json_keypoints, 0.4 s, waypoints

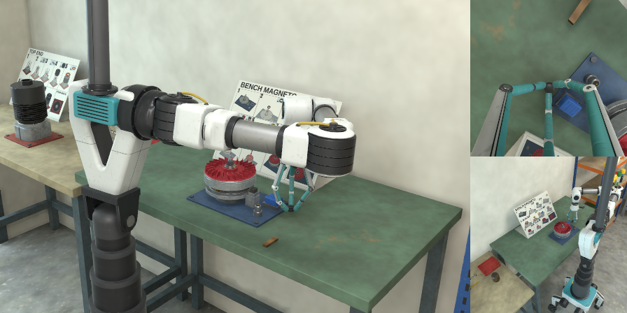R 345 -378 33, 0 0 -100, 3 100 0, 16, tips 0 -13 199, 13 8 199, -13 7 199. Base. Camera -994 -1008 791, 79 48 -38, 53 -85 1
{"arm": {"points": [344.7, -378.1, 152.8, 344.3, -396.3, 32.8, 345.2, -360.3, 32.8], "thumb": [0.0, -12.9, 198.6], "index": [13.4, 8.2, 199.0], "middle": [-12.7, 7.4, 198.8]}, "base": [0.0, 0.0, 0.000]}

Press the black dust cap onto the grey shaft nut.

{"arm": {"points": [345.4, -302.4, 250.8, 349.3, -312.5, 130.9, 341.5, -292.6, 130.8], "thumb": [0.0, 1.2, 193.8], "index": [-6.9, -3.7, 190.5], "middle": [7.0, -4.3, 190.2]}, "base": [0.2, 0.0, 0.000]}
